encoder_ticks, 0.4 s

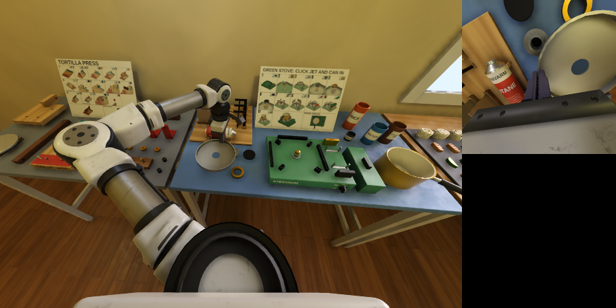R joints -58 102 91 105 79 85 57, 731 40 91, 1 0 -100, -97 24 -1, 2. Torso joints 640. Base. Head 0 50. Camera 247 0 567, 64 0 -77, 0 -100 0
1389,3205,3083,3247,2952,3020,2692,2,640,0,0,2048,2049,2616

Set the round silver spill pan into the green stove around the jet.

1547,3243,3072,3209,2907,3035,2472,0,640,0,0,2048,2049,2616
